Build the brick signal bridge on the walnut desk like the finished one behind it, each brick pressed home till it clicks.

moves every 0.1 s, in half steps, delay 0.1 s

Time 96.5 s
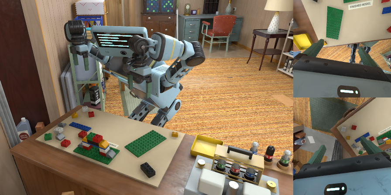C528 R409606538500600500568500426110e391587604 L494613471500600500432499573110e558577507

hold
B500501501
B501505504
B502510509
B503515514
B504520518
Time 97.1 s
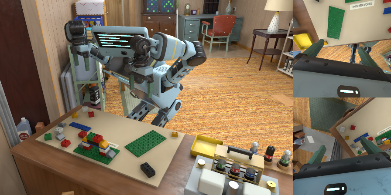C528 R411606535501600500569499427110e393587601 L497613469500600500431500572110e561577506

B505524521
B506528525
B507531528
B507533530
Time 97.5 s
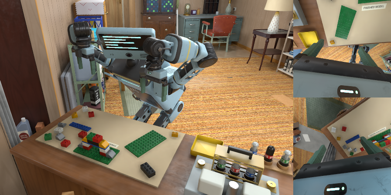C528 R422606521500600500573499432110e400587585 L512613460500600500426500568110e574577501

B507535531
B507536532
B507537533
B507536533
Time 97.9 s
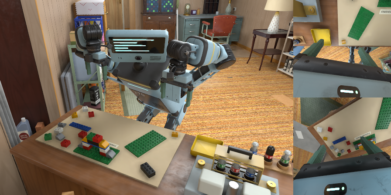C528 R438606503500600500579500438110e412587562 L532613450499600500421499561110e593577495

B507535532
B507534531
B506532529
B506529527
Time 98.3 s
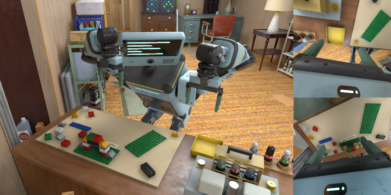C528 R461606481500600500585500447110e427587540 L561613439499600500415499552110e614577491

B505526523
B504522520
B504518516
B503513512
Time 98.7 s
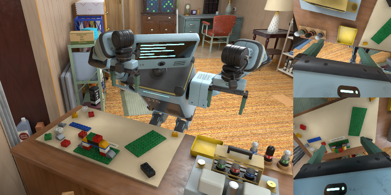C528 R478606468500600500589500454110e439587525 L581613433499600500411499546110e629577490

B502508507
hold
hold
hold
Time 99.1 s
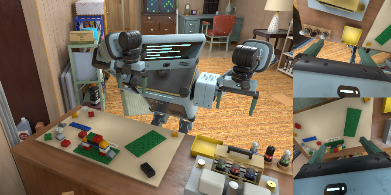C528 R484606464500600500590500456110e444587519 L588613432499600500410499543110e635577489

hold
hold
hold
hold
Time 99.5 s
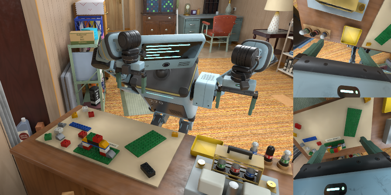C528 R484606464500600500590500456110e443587520 L587613432499600500410499544110e634577489

L504498501500500502500
L510498500499498504500
L516498499499498506500
L519496497499498506500
L523496498499496508500
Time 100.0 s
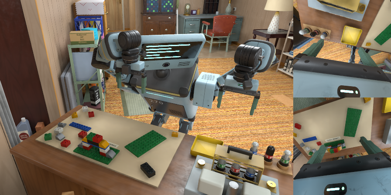C528 R484606464500600500590500456110e443587520 L589612432497600500410497543110e636579490

L527498499498496510500e526514515
L533498498498496512500e530518516
L535498498498496514500e532526514
L537502497497496516500e536532513
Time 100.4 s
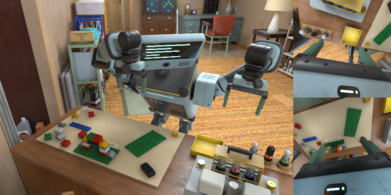C528 R484606464500600500590499456110e443587520 L595612432489599498409491540110e642582492

L537504497497496518500e538536513
L537504497496496520500e539540511
L537508497498496520500e537546509
L537512497498498520500e537550507
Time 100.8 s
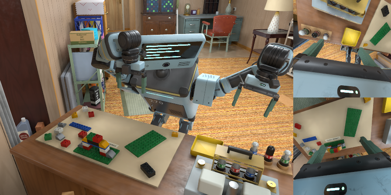C528 R484606464500600500590499456110e443587520 L603613431476597495410480538110e650590495

L534516494498500522500e536554504
L528520493498502524500e533558500
L522524490498502524500e529564495
L516524489498504524500e524566490
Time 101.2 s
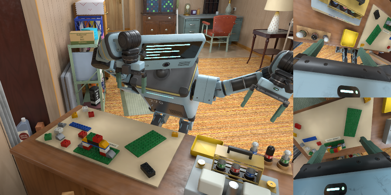C528 R484606464500600500590499456110e443587520 L610616430460591494415465538110e658602496

L506524487497508526500
L497526485497510526500
L487526481498512524500
L477524480496514524500e498566465
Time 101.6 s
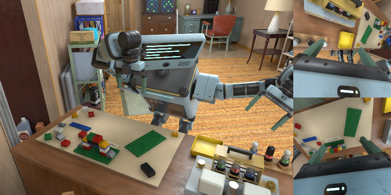C528 R484606464500600500590500456110e443587520 L611622427442581495425450544110e662618492

L465520479496516524500e491570458
L453514479494518523500e483560450
L441508479494520521500e475556447
L430502481492524519500e466548439
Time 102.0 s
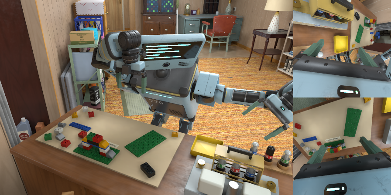C528 R484606464500600500590500456110e443587520 L603626422428570500441440554110e660631483

L422492484491526517500e456536437
L411484486489528516500e449524434
L399476486487528516500e439518432
L391468484485526516500e429510430
